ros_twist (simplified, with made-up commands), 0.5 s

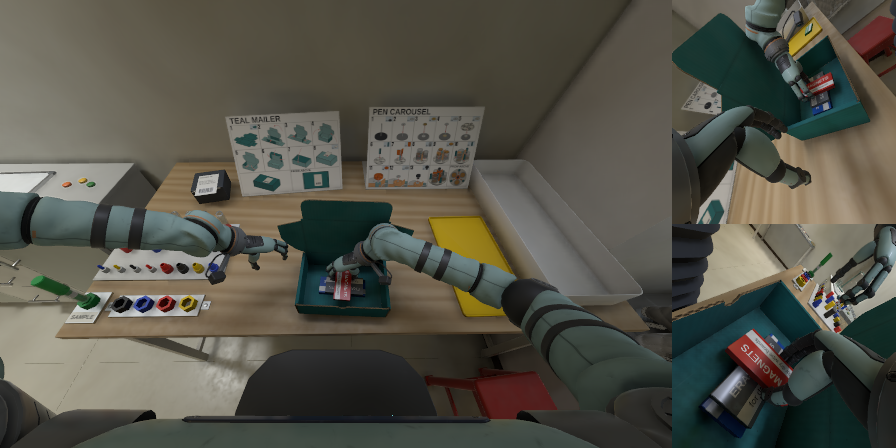R 380 -21 44, 0 0 -100, 3 100 0, 44, tips 13 11 105, 18 67 106, 3 67 106. L 381 173 140, 3 0 -100, -46 89 -1, 60, tips 13 -3 105, 18 -75 105, 3 -76 106. Base. Head 0 49. Camera 91 1 665, 62 0 -78, 0 -100 0

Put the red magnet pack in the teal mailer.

right_twist: {linear: {x: 0.001, y: 0.000, z: 0.059}, angular: {x: 0.00, y: 0.00, z: 0.00}}
right_gripper: {position: 0.058}
right_thumb: {thumb_x: 0.000, thumb_y: -0.022, thumb_z: 0.000}
right_index: {index_x: 0.000, index_y: 0.019, index_z: 0.000}
right_middle: {middle_x: 0.000, middle_y: 0.018, middle_z: 0.000}
left_twist: {linear: {x: 0.000, y: 0.000, z: 0.000}, angular: {x: 0.00, y: 0.00, z: 0.00}}
left_gripper: {position: 0.060}
left_thumb: {thumb_x: 0.000, thumb_y: 0.000, thumb_z: 0.000}
left_index: {index_x: 0.000, index_y: 0.000, index_z: 0.000}
left_middle: {middle_x: 0.000, middle_y: 0.000, middle_z: 0.000}
cmd_vel: {linear: {x: 0.000, y: 0.000}, angular: {z: 0.000}}
head: {pan: 0.00, tilt: 0.00}
